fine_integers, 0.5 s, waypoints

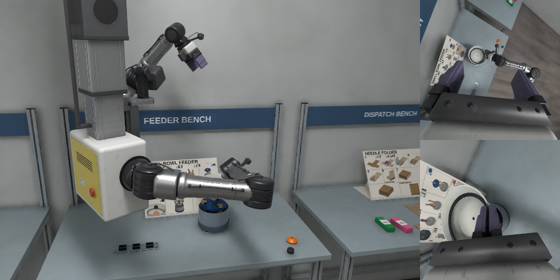R 571 -105 259, 57 44 -70, 26 -90 -35, 3. L 470 45 803, 50 -32 -80, -27 -94 20, 94. Base. Camera -470 -1156 922, 62 73 -29, 77 -64 2
57140,-10510,25947,-25510,-1887,-9017,321,46962,4523,80301,27317,-2946,8138,9400,0,0,0

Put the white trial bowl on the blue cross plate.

55176,-9825,25362,-25335,-2174,-8929,27,46965,4526,80313,27320,-2946,8143,9400,4,-4,0
